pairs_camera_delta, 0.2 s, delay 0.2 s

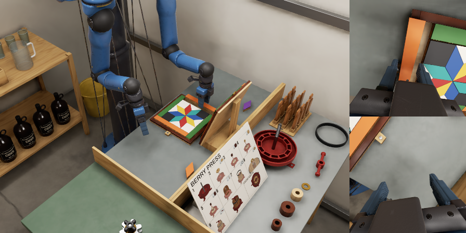R -146 50 1733, 21 83 51, 19 48 -86, 94. L 158 -73 1963, -1 72 69, -64 53 -56, 43. Base. Camera 1349, 0 -72 -69

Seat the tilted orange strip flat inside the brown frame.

R: position x=+0 y=+1 z=+0 | L: position x=+1 y=+0 z=+0 rotation rx=+0.2 ry=+0.0 rz=+0.0 grip=-37 | base forward=+0 left=+0 turn_left=+0.0
